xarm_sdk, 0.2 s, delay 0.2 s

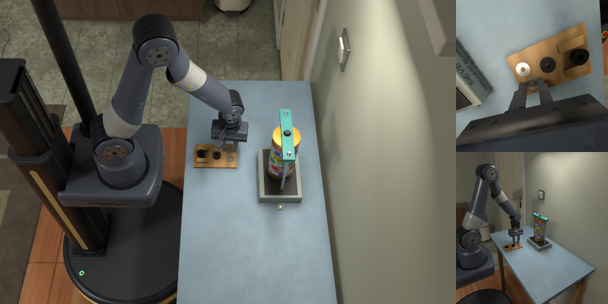R 392 87 20, 0 0 -100, -100 9 0, 25. Base. Camera 390 -737 1284, 0 54 -84, 100 1 1
arm.set_servo_cartesian([392.5, 87.4, 19.9, -179.9, -0.1, -95.1])
arm.set_gripper_position(192)
base.move(0.0, 0.0, 0.0)

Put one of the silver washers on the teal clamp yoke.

arm.set_servo_cartesian([395.3, 83.7, 52.9, -179.9, -0.2, -93.2])
arm.set_gripper_position(125)
